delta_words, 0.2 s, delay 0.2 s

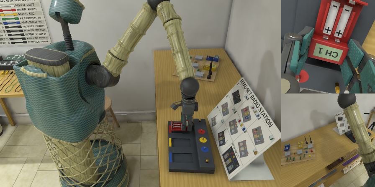R 196 833 911, -1 100 1, 9 -1 100, 55. Base. Camera 901, -3 57 82, 100 5 0

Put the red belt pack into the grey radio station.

R right 2 down 19 tipright 1 close 8 B500500500
